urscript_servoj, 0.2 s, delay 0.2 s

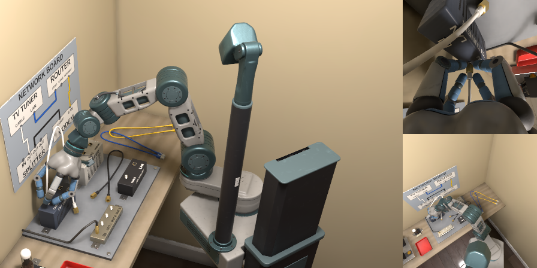R joints -40 -20 13 110 -25 26 -69, 305 575 117, -11 58 -81, -81 42 41, 26, tips 0 -23 158, 23 0 157, 0 23 158, -23 0 157. Torso joints 551. Base. Camera -909 912 1312, 64 -47 -61, -55 -83 7
servoj([-0.6985, -0.3476, 0.2286, 1.9184, -0.4417, 0.4483, -1.1985])
rq_move(213)
set_thumb([0.000, -0.023, 0.158])
set_index([0.023, 0.000, 0.157])
set_middle([0.000, 0.023, 0.158])
set_ring([-0.023, 0.000, 0.157])
set_torso([0.551])
set_base([0.000, 0.000, 0.0000])

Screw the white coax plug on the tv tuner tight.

servoj([-0.6971, -0.3459, 0.2324, 1.9154, -0.4437, 0.4485, -1.1975])
rq_move(217)
set_thumb([0.000, -0.021, 0.158])
set_index([0.022, 0.000, 0.157])
set_middle([0.000, 0.021, 0.158])
set_ring([-0.022, 0.000, 0.157])
set_base([0.000, 0.000, 0.0004])
